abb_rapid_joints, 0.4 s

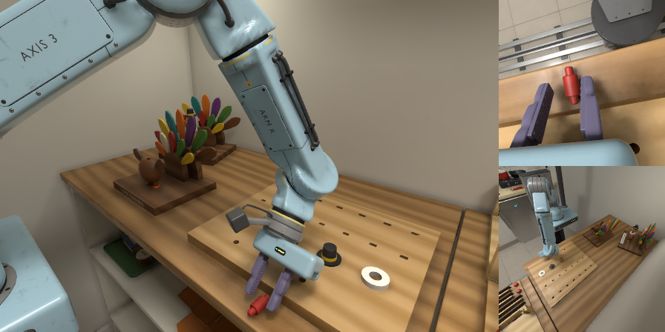R joints 31 53 -2 100 -40 75 -37, 384 -275 30, -64 3 -77, 5 100 0, 33. Torso joints 575. Base. Camera 145 -482 363, 69 62 -38, 66 -75 -1
MoveAbsJ [30.7,53.1,-2.1,100.0,-40.1,75.4,-36.7], vmax, fine, tool0;
g_MoveTo 33.0;
Set_torso [574.8];
Set_base [0.0,0.0,0.0];

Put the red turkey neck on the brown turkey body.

MoveAbsJ [31.1,54.9,-2.2,99.3,-39.9,73.4,-36.0], vmax, fine, tool0;
Set_base [0.0,-0.1,0.0];
